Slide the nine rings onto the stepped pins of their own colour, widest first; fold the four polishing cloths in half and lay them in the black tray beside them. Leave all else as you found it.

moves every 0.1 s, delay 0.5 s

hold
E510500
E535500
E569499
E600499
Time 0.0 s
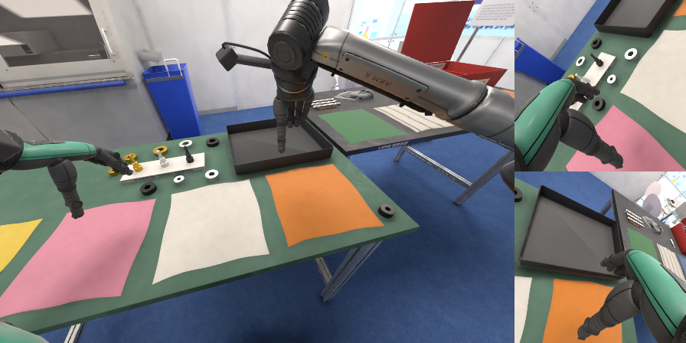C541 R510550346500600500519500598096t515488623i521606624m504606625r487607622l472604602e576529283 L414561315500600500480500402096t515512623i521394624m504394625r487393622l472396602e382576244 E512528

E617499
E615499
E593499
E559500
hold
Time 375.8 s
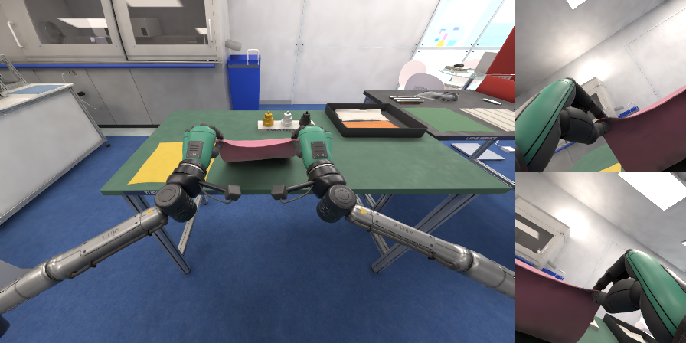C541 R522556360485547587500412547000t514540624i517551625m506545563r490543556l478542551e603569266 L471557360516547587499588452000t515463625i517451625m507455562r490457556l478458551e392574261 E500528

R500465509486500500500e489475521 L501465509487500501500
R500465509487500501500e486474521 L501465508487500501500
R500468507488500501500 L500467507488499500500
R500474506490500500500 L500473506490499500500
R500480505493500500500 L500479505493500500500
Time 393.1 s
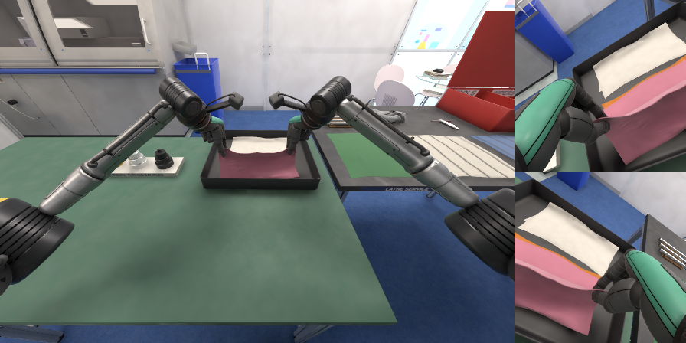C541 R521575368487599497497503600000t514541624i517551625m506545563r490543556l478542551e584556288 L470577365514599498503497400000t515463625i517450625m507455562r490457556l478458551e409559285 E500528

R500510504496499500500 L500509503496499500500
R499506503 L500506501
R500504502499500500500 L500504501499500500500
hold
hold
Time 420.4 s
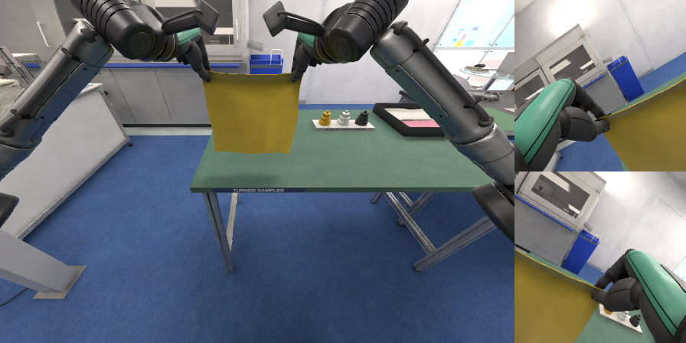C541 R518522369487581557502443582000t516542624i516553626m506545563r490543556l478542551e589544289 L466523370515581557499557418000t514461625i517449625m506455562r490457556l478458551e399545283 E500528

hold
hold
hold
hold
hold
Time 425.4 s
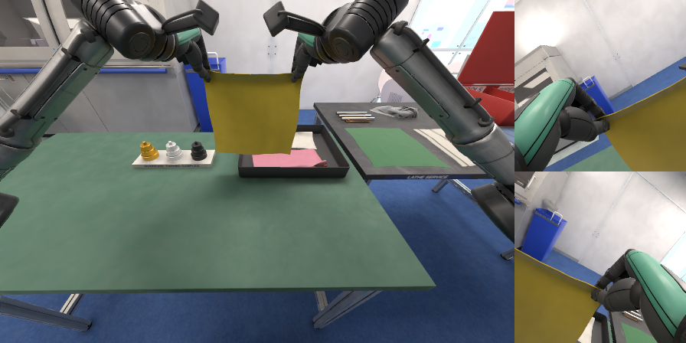C541 R518523369487581557502443582000t516542624i516553626m506545563r490543556l478542551e591544290 L466523370515581557498557418000t514461625i517449625m506455562r490457556l478458551e401545284 E500528

B510474500
B508478500
B506483500
B505488500
B503493500
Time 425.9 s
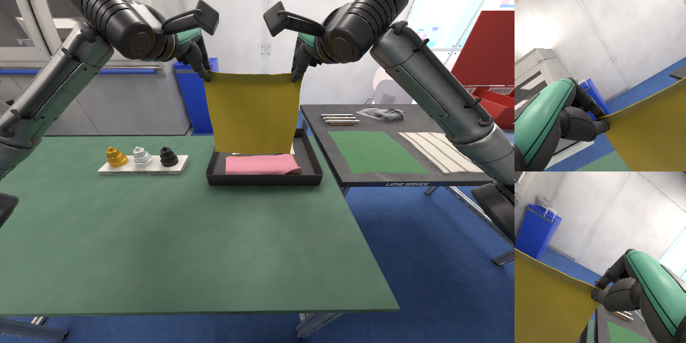C541 R518523369487581557502443582000t516542624i516553626m506545563r490543556l478542551e590544290 L466523370515581557498557418000t514461625i517449625m506455562r490457556l478458551e400545284 E500528

hold
hold
hold
hold
hold
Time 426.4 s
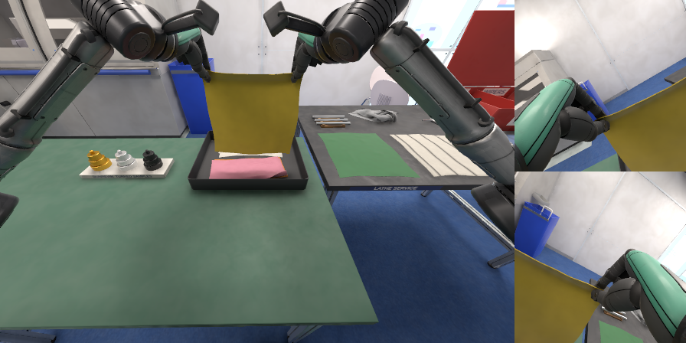C541 R518522369487581557502443582000t516542624i516553626m506545563r490543556l478542551e589544289 L466523370515581557498557418000t514461625i517449625m506455562r490457556l478458551e398545283 E500528

hold
hold
hold
hold
hold
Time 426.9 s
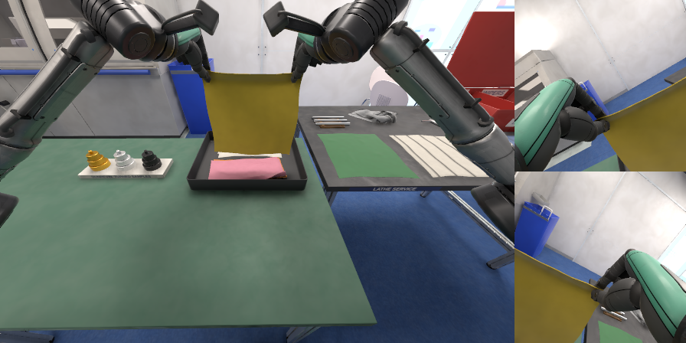C541 R518522369487581557502443582000t516542624i516553626m506545563r490543556l478542551e589544289 L466523370515581557499558418000t514461625i517449625m506455562r490457556l478458551e399545283 E500528

hold
R500501500 L500501500
R499503501 L499503500
R498506502 L498506501
R498508504499500500500 L498508502499500500500
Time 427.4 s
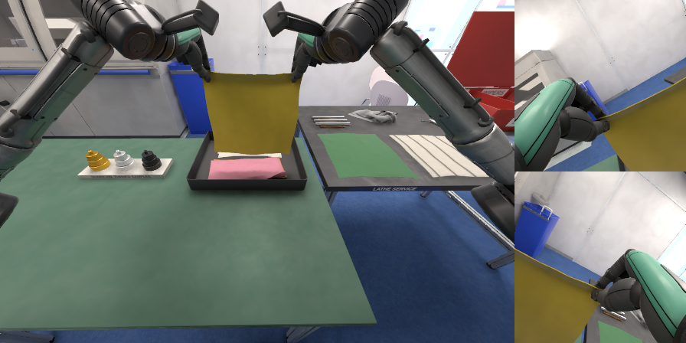C541 R518522369487581557502443582000t516542624i516553626m506545563r490543556l478542551e589544289 L466523370515581557499558418000t514461625i517449625m506455562r490457556l478458551e399545283 E500528

R498510505 L497510503
R497511506 L497512504
R497512507499500500500 L497513506499499500500
R497512508 L497513508
R498512509499500500500 L498512509499500500500
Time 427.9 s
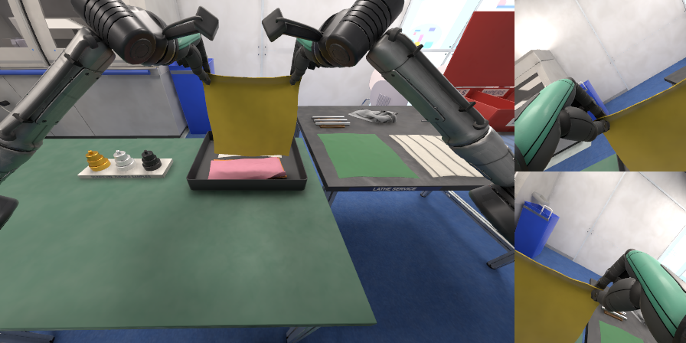C541 R518525370487581557502443582000t516542624i516553626m506545563r490543556l478542551e588545289 L466526371515581556498557418000t514461625i517449625m506455562r490457556l478458551e398546283 E500528

R498511510499499500500 L498511510
R499511511 L498510511499500500500
R499511511499500500500 L499509512
R499510512499500500500 L500509512499499500500
R499509512 L500509512
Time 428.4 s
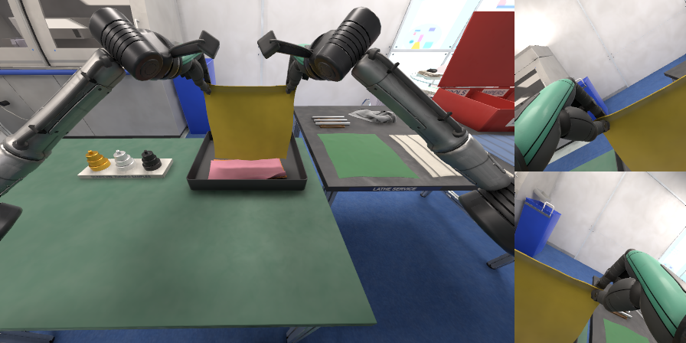C541 R516531374487582555502444583000t516542624i516553626m506545563r490543556l478542551e587548290 L464532374515582555499556417000t514461625i517449625m506455562r490457556l478458551e398549282 E500528

R500509512499500500500 L500509512499500500500
R501509512 L500509512
R500509512 L500509511
R500510511499500500500 L500509511499499500500
R500510511 L500510511
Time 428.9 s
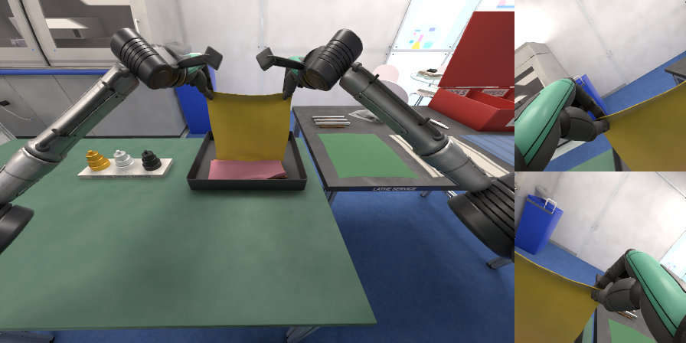C541 R515537381486583554501446584000t515542624i516553626m506545563r490543556l478542551e584549290 L464538381514583554500554416000t514461625i517449625m506455562r490457556l478458551e400551283 E500528

R501510511499499500500e498499501 L501509511
R500511510 L500510511499500500500
R501511510 L500511511
R500511510499500500500 L501511510
R500511511 L501511510499500500500
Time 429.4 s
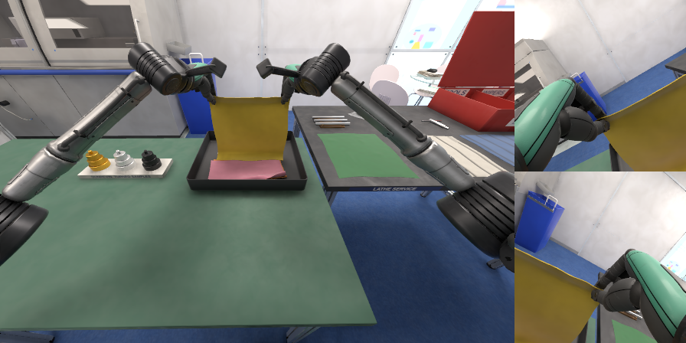C541 R515542387486584552501448585000t515542624i516553626m506545563r490543556l478542551e582551291 L464543387514584552500553415000t514461625i517449625m506455562r490457556l478458551e403552285 E500528

R500511511499500500500 L500511511e504498503
R501511510 L500511511
R501511510499500500500 L500510510499499500500
R500512510 L500511509
R500511510499500500500 L500510510
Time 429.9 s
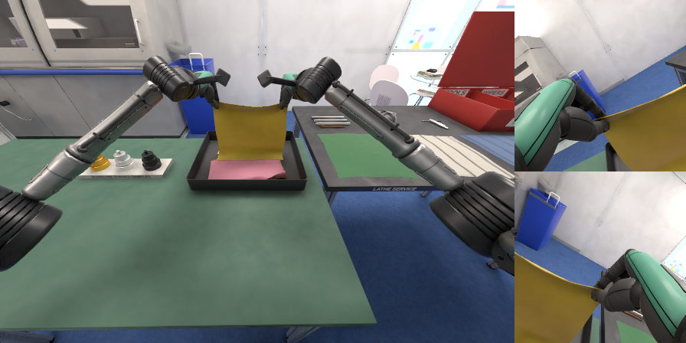C541 R516548393486585551500449586000t515542624i516553626m506545563r490543556l478542551e580551292 L464549393514585551500551414000t514461625i517449625m506455562r490457556l478458551e407553286 E500528

R500511509 L500511510499500500500
R500511509499500500500 L500511510
R500512510 L499511510
R499511510 L500512509499500500500
R500512509499499500500 L500512509
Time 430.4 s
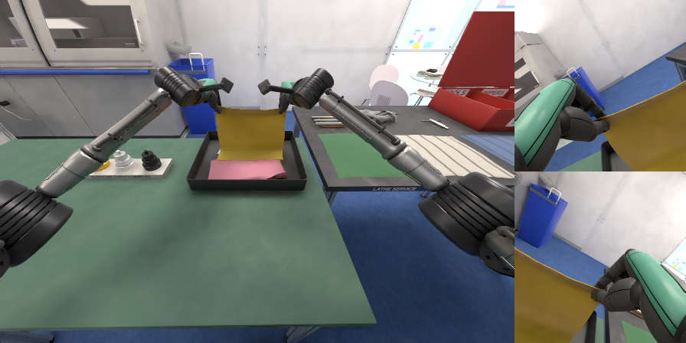C541 R516555400486586549500451587000t515542624i516553626m506545563r490543556l478542551e576552293 L464556399514586549500549413000t514461625i517449625m506455562r490457556l478458551e409553288 E500528

R500512507 L500511508
R500510507 L500511507499499500500
R500509506 L499509506
R500507504499500500500 L500506505
R500505502 L500504503
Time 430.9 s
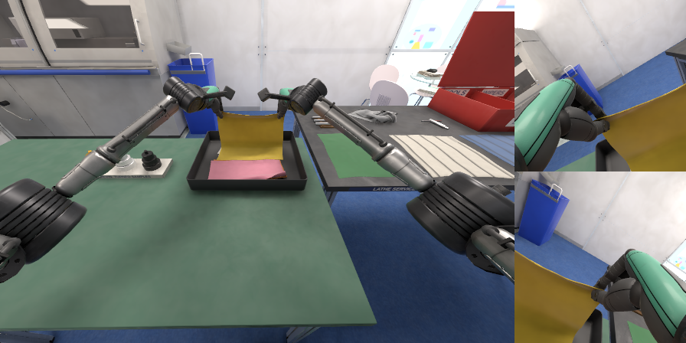C541 R515561404486587547499452588000t515542624i516553626m506545563r490543556l478542551e572553294 L464562404514587548500548412000t514461625i517449625m506455562r490457556l478458551e413554289 E500528

R500502502 L500503501
hold
L500500500
hold
hold
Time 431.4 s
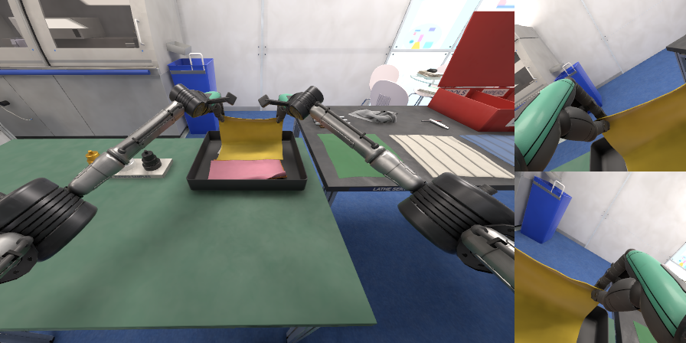C541 R515566407485587546499453588000t515542624i516553626m506545563r490543556l478542551e570554294 L463567407513587547501547412000t514461625i517449625m506455562r490457556l478458551e416554290 E500528

hold
hold
hold
L500499499
hold
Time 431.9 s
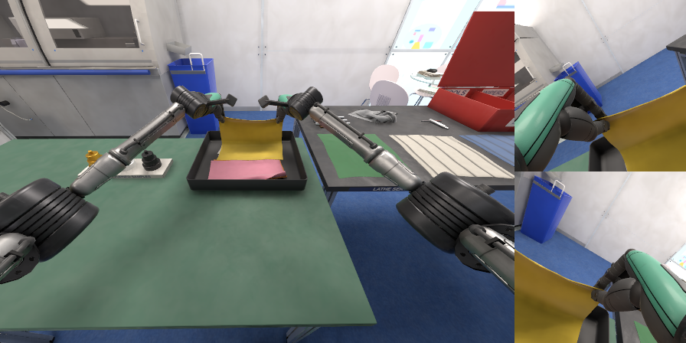C541 R515566408485587546499453588000t515542624i516553626m506545563r490543556l478542551e570554295 L464567407513587547501547412000t514461625i517449625m506455562r490457556l478458551e416555290 E500528

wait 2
R500501498499500500500 L500500498499500500500
R500502495 L500501495498500500500
R500503492498500500500 L500503492497500500500
R499504489496500500500e506499499 L500505489496500500500
R499506487495500500500 L500507487495500500500
R500508487495500500500 L499509487495500500500
R500511487494500500500 L499510487495500500500
R499511488494500500500 L500511487494501500500
R499512489494500500500 L500513488494501500500
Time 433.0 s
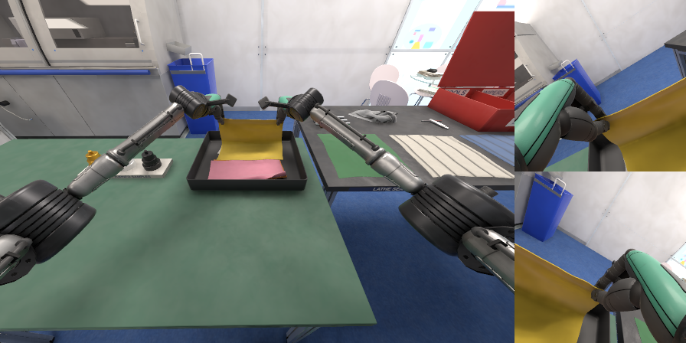C541 R515568404485589543499457590000t515542624i516553626m506545563r490543556l478542551e571554294 L464569403513589543501543410000t514461625i517449625m506455562r490457556l478458551e415555290 E500528

R500513490494500500500 L500513490494500500500
R500514491494500499500 L500514491494500500500e497500499
R500515492494500500500 L500514492494500500500
R500516493494500500500 L500515494495500500500
R500515495495500500500 L500516495495500500500
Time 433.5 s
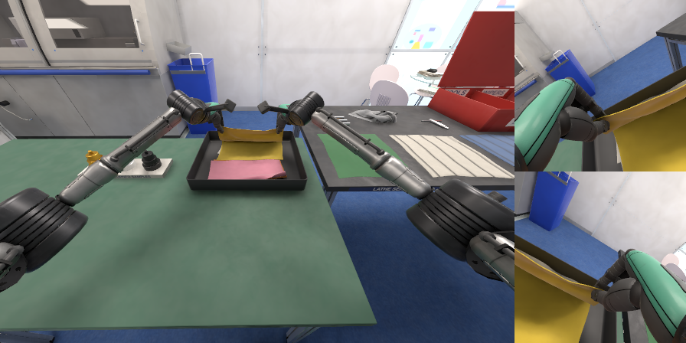C541 R515574398485593534499465594000t515542624i516553626m506545563r490543556l478542551e574556293 L463575397514593534501535406000t514461625i517449625m506455562r490457556l478458551e412558287 E500528

R500514496496500500500 L500514496495500500500
R500511496496500500500 L500511496496500500500
R500507497497500500500 L500508497497500500500
R500504498 L500505498
R500502499499500500500
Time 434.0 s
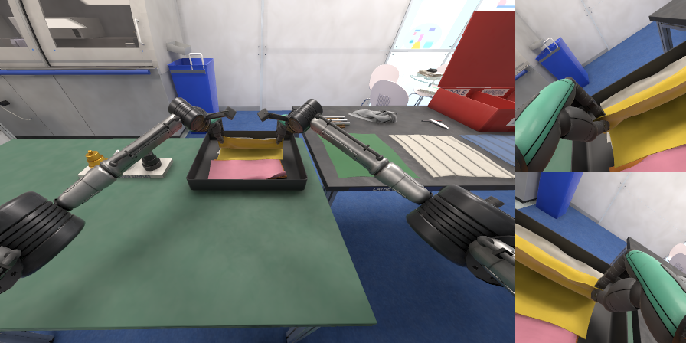C541 R515582393486596525499475597000t515542624i516553626m506545563r490543556l478542551e574558292 L463583393514596525501525403000t514461625i517449625m506455562r490457556l478458551e411559287 E500528

hold
hold
hold
hold
R500499498t501514494i503483493m500500501r500500501l500500501 L500499499t502482493i503517492m500500501r500500501
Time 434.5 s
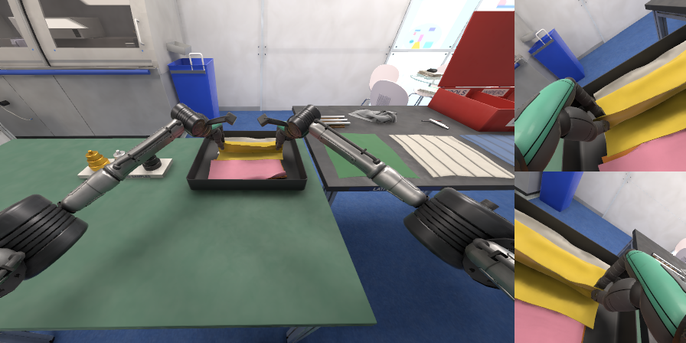C541 R515586392486597520499479598000t515542624i516553626m506545563r490543556l478542551e574559292 L463587391514597521501521402000t514461625i517449625m506455562r490457556l478458551e411560286 E500528

R500498497t500502498i501496498m500499505r500499502 L500498497t502494497i501504498m500501505r500500503l500501501
R500498495t500488500i499510500m500498510r500499505l501498505 L500498494t501509499i499488500m500503508r500502508l500501505
R500497492t500483500i499515499m500500508r500498505l501497507 L500497492t500514500i497483500m500501508r500501506l501502505
R500497490t500482500i499516499l501498506 L499497490t500516500i497482499m500500506
R500496490t500490500i499509499m500500502r500500502l500499504e508498497 L499496489t500509500i499490500m500500502r500500502l500500502
R500495489t500497500m500500502r500500502 L499496489t500503500i500498500m500500502r500500502l500500502
R499493489r500500502 L499493489m500500502
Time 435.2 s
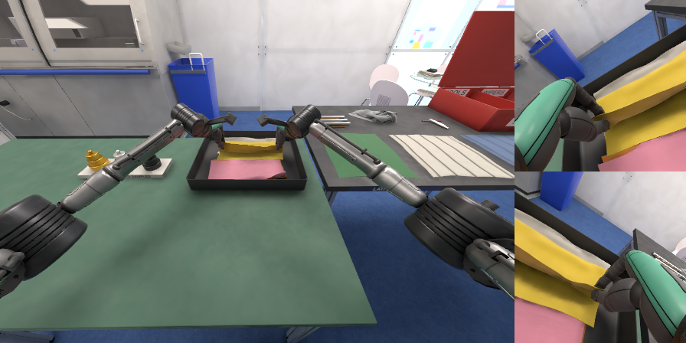C541 R515586391486597520499480598000t515541624i516554626m506544565r490543557l478542552e574560291 L463586391514597521501521402000t515461624i517447626m506456565r490458558l478459552e410560286 E500528

R499491488i500499501m500500501r500500502 L500490488t500499500r500500502l500500502
R500486489r500500502 L501485488r500501501
R500479489 L500479489r500501501
R499473488500500500500r500499501 L500473489
R499468485r500499501 L500469485l501501501e492487500
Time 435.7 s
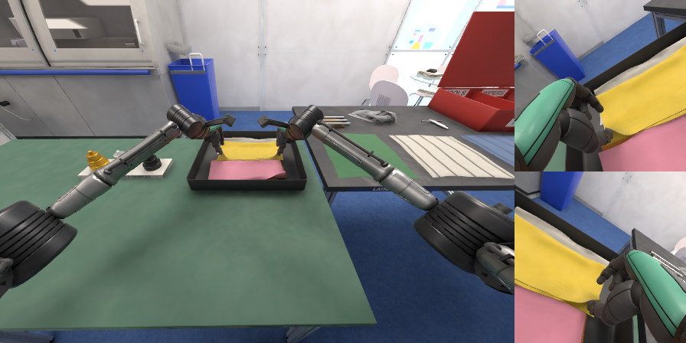C541 R515584386486597520499479598017t515524624i515569625m506544573r490541563l478539559e578560290 L463585385514597521501521402017t515476624i515431625m506457573r490459564l478460557e407561283 E500528

R499466481 L499467480
R499467476 L499468475
R499471472 L499471471
R500475470e512491497 L500476470
R499481471 L500481471
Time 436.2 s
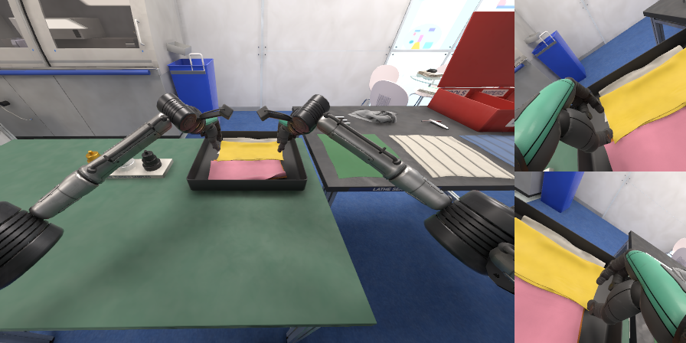C541 R515574380486597520499479598016t515525624i515568626m507544574r490541565l478539559e582557289 L463574379514597521501521402016t515475624i515431625m507457574r490460566l478460559e403557283 E500528

R499488476 L500488476
R499493484 L500493483
R499498492 L500498492
hold
R500500500 L500500500
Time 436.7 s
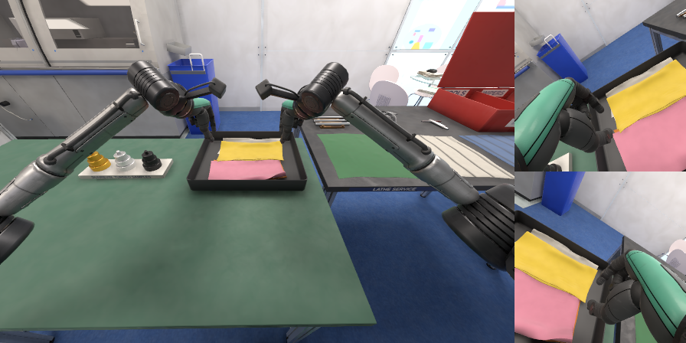C541 R515559366486597521499479598016t515525624i515568626m507544574r490540566l478539559e587553288 L463559365514597521501521402016t515475624i515431625m507457574r490460566l479461560e397553280 E500528

hold
hold
R500499499
R502498498501500500500t500495500i500506499 L499499498t500506500i500494500
R506497496502500500500t500489500i500511499 L498497496502500500500t500512500i500489500
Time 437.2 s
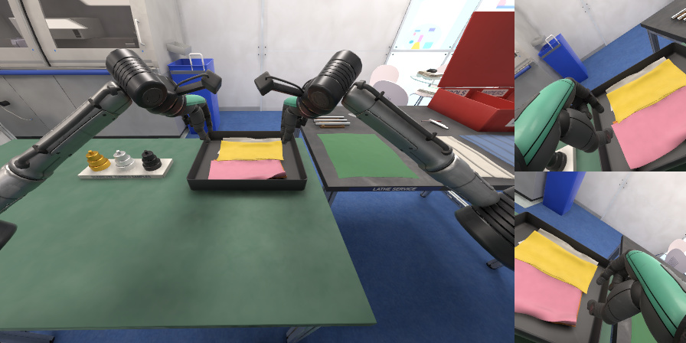C541 R514557360486597520499479598016t515525624i515568626m507544574r490540566l478539559e588553287 L463557359514597521501521402016t515475624i515431625m507457574r490460566l479461560e395553278 E500528

R511495493504500500500t500484500i500516500 L495494493504500501500t500516500i499484500
R516493489506500500500t500482500i500518500 L492492490506500501500t500518500i499483500
R520491486507501499500t500482500i500518500 L491491487507500501500t500518500i500482500
R522490486507501499500t500482500i500518500 L490491486507499501500t501516501i501483500
R522490486507500499500t500483499i500515499 L489490486507499501500t501517498i501485498
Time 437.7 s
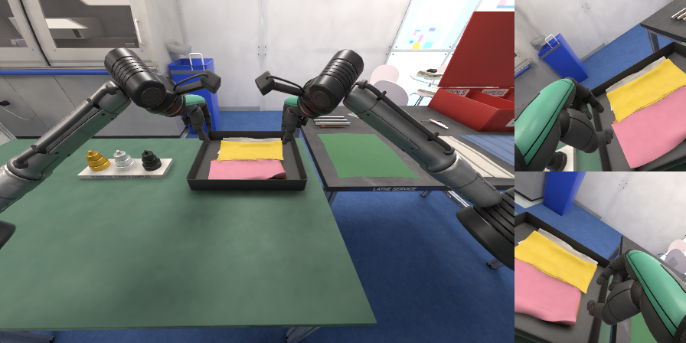C541 R516556359486597522499477597027t515518624i515575625m506544574r490540566l478539559e589553287 L462556358514596522501523403027t515482624i515424626m506457574r490460566l479461560e394553277 E500528

R522491486507500499500i500510498 L489490486508500501500t500511498e483494482
R523490485508500499500i500504499 L489490486508500501500
R523490485508500500500e525493473 L489490486507500501500
R521491486507500500500 L490490486507500500500i500499500
R520491487507501499500 L491491487507500500500
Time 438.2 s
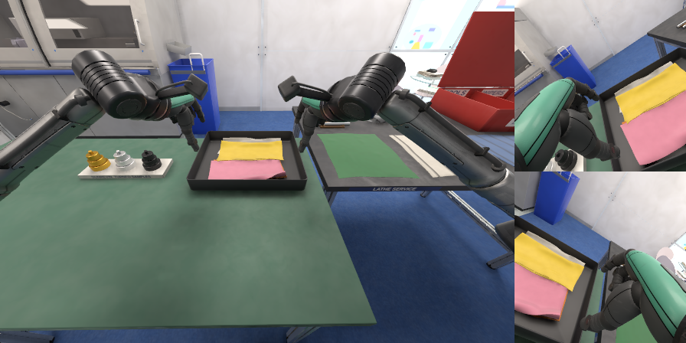C541 R526551353487593534499466594065t515493624i515602625m506544574r490540566l478539559e600553278 L457552352512593534501534406063t515506624i515399625m506457574r490460566l479461560e388552271 E500528

R516493490505501499500 L492493490505500501500
R511495493503500500500 L494495494503500501500
R506498496502500500500 L497498497502500500500
hold
hold
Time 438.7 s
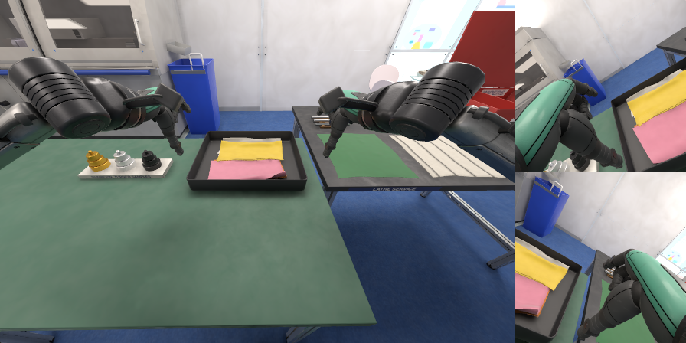C541 R537546346489588547499453588072t515488623i515605624m506544574r490540566l478539559e613550265 L452546346511588547501547412072t515512623i515394624m506457574r490460566l479461560e379549260 E500528

hold
hold
R500499500
hold
hold
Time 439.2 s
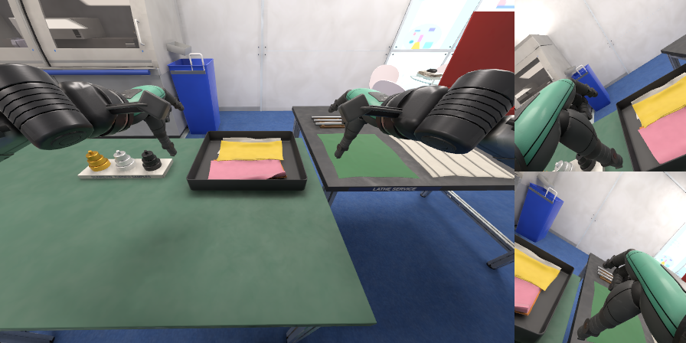C541 R540545344489586550500450586072t515488623i515606624m506544574r490540566l478539559e616549260 L450545344510586550500550413072t515512623i515395624m506457574r490460566l479461560e378548257 E500528

hold
hold
hold
hold
hold
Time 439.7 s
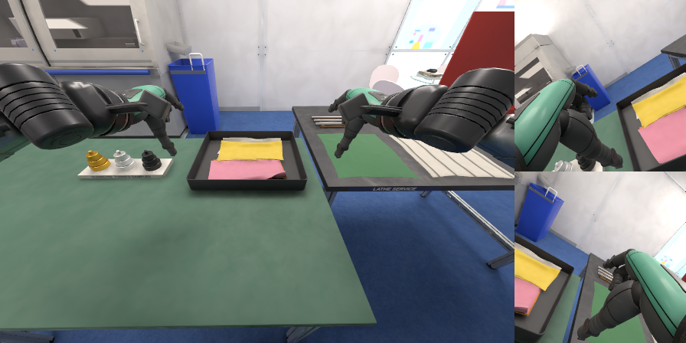C541 R540545344489586550500450586072t515488623i515606624m506544574r490540566l478539559e616549260 L450545344510586550500550413072t515512623i515395624m506457574r490460566l479461560e378548257 E500528

hold
